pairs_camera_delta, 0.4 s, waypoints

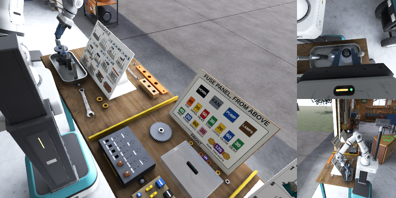R -536 -380 1075, -57 76 31, -58 -64 50, 27. Base. Camera 774, 13 -69 -71

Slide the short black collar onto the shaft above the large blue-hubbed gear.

position x=-3 y=+19 z=+19 grip=-26 | base forward=+0 left=+0 turn_left=+0.0
